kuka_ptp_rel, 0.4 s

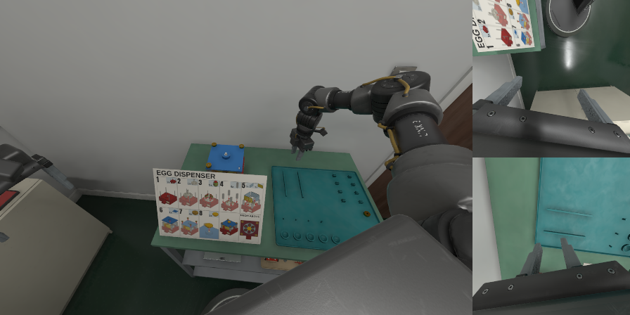R joints 95 50 -124 73 -62 11 31, 548 -511 167, 0 0 -100, -99 11 0, 37. L joints 138 39 -123 125 -69 30 -145, 429 280 437, 0 0 -100, -71 71 0, 110. Torso joints 901. Base. Camera 124 -31 757, 63 -26 -73, -38 -93 0

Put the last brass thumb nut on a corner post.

R: PTP_REL {A1 -0.85, A2 8.10, A3 1.20, A4 6.35, A5 -0.10, A6 -3.93, A7 -19.32}
L: PTP_REL {A1 0.28, A2 -0.15, A3 -0.17, A4 0.02, A5 0.19, A6 0.18, A7 0.11}
SET_torso({t1 -0.9})
